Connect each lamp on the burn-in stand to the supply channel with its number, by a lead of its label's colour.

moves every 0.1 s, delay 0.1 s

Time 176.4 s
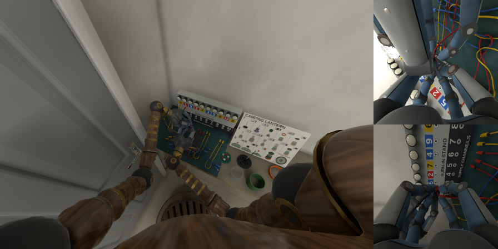C554 R506691378534509594431570518029t500475678i525500678m500524678r476500678e559675243 L506689390575567505443567453000t500509680i512496681m500493679r490501680e447663284 E490554

R502502505t500504498i493500497m500493497r507500497
Rt500496503i505500504m500506504r495500504
R500499500t500502499i497500499m500497499r503500499
Rt500508496i489500494m500489494r511500494
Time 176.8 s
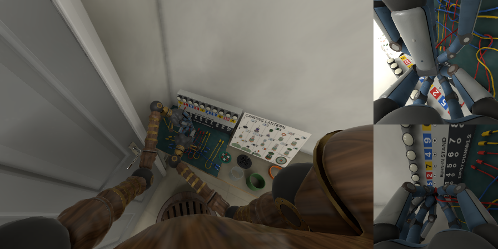C554 R507692381534509594431570518019t500479677i518500676m500518676r482500676e558675244 L506689389575567505443567453000t500509680i512496681m500493679r490501680e447663284 E490554

Rt500502501i499500501m500499501r499500502
Rt500500503m500502504r497500504
Rt500499503i509500505r496500505
Rt500503501i506500502m500498502r500500503
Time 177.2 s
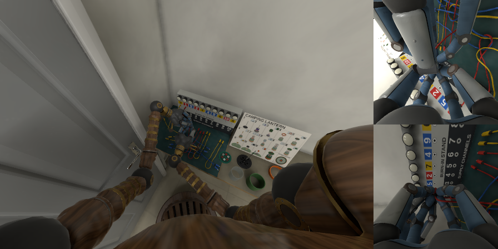C554 R507692381534509594431570518015t500481678i517500677m500516677r484500676e558675244 L506689390575566505443567453000t500509680i512496681m499493679r490501680e447663284 E490554

Rt500505500m500495500r502500502
Rt500506500m500494500r503500501
Rt500507499m500494499r504500500
Rt500508499m500499499r499500500
